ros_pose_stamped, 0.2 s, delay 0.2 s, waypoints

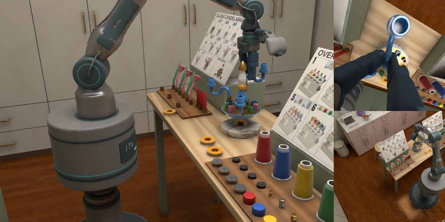R 603 206 964, 3 2 -100, 70 -71 1, 12. Base. Camera 738 -1107 1330, -32 88 -36, 94 33 -5
pose: {position: {x: 0.6030, y: 0.2056, z: 0.9640}, orientation: {x: -0.925, y: -0.379, z: -0.020, w: 0.003}}
gripper: {position: 0.0119}
base: {forward: 0.0000, left: 0.0000, turn_left: 0.000}

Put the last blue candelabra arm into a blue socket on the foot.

pose: {position: {x: 0.6138, y: 0.1937, z: 0.9491}, orientation: {x: -0.952, y: -0.306, z: -0.025, w: 0.006}}
gripper: {position: 0.0061}
base: {forward: 0.0003, left: -0.0002, turn_left: 0.000}
